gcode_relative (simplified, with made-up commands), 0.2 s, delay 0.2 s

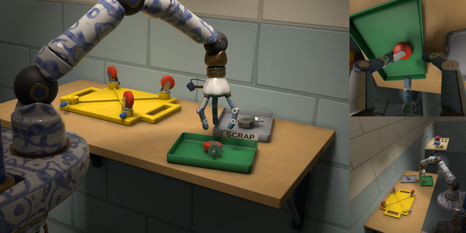R 466 -364 92, -10 -12 -99, 84 -54 -2, 71, tips 0 -43 147, 37 21 146, -38 22 147. Base. Camera -862 -819 595, 86 39 -33, 42 -91 3

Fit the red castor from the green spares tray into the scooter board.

G91 G1 X-3.5 Y-0.7 Z-1.6 A0.5 B-0.1 C-1.8 S70.8
